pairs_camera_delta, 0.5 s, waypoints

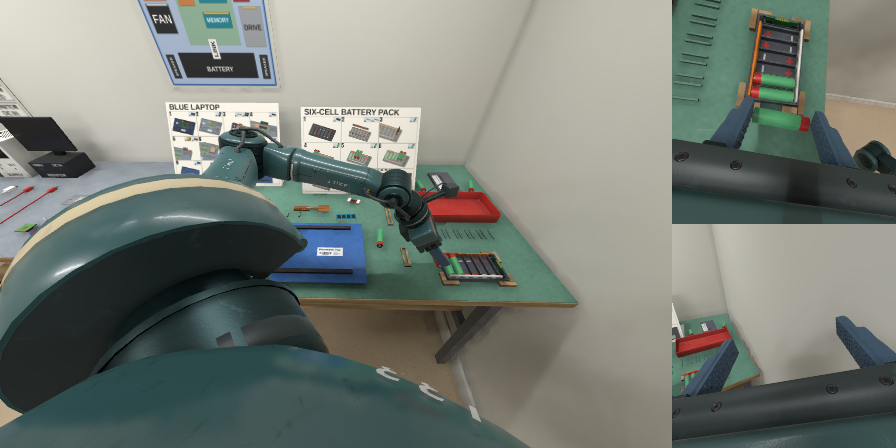R 479 76 -2, 53 -48 70, 83 12 -55, 110. L 247 60 532, 64 61 47, -10 66 -74, 64. Base. Head 53 42. Camera 490, 0 -74 -67

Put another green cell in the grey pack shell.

R: position x=+0 y=+0 z=+0 rotation rx=+0.0 ry=+0.0 rz=+0.0 | L: position x=+87 y=+5 z=+15 rotation rx=+0.4 ry=-1.5 rz=-4.5 grip=-11 | base forward=+0 left=+0 turn_left=+0.0 | head pan=-0.1 tilt=+0.0
